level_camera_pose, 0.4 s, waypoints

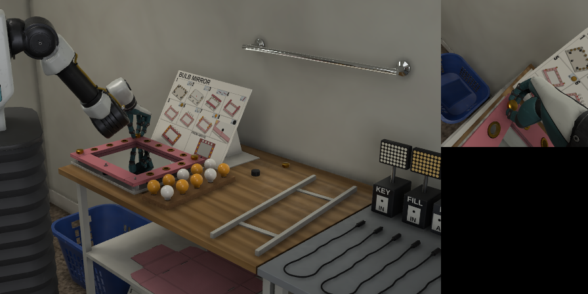R -323 722 2178, -1 100 -1, 50 1 87, 17, tips 17 31 124, 24 63 125, 5 64 125, -10 43 56, -22 42 51. Base. Camera 779, 0 34 94, 100 1 0
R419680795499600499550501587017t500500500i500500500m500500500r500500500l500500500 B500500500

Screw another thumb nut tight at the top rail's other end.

R419680795500600499570501571000t502523491i497487496m501485492r501499500
